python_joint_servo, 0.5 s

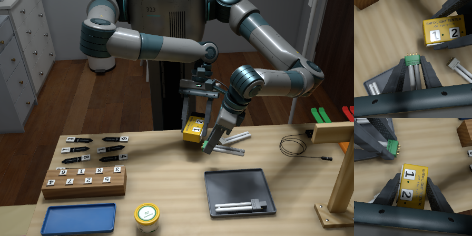R joints 98 -5 -104 109 -111 93 129, 530 111 92, 49 -12 -86, -24 -97 1, 60. L joints 66 36 -54 97 -91 99 -48, 615 159 106, -8 -35 -93, -97 23 0, 36. Torso joints 621. Camera 1446 115 837, -80 -5 -60, -4 100 -3
right.servo_j([1.719, -0.088, -1.811, 1.895, -1.929, 1.615, 2.247])
right.gripper.move(0.060)
left.servo_j([1.159, 0.633, -0.938, 1.688, -1.591, 1.728, -0.842])
left.gripper.move(0.036)
torso.move(0.621)

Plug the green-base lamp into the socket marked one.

right.servo_j([1.625, -0.059, -1.906, 1.853, -2.040, 1.571, 2.263])
right.gripper.move(0.050)
left.servo_j([1.159, 0.634, -0.938, 1.690, -1.591, 1.728, -0.842])
left.gripper.move(0.028)
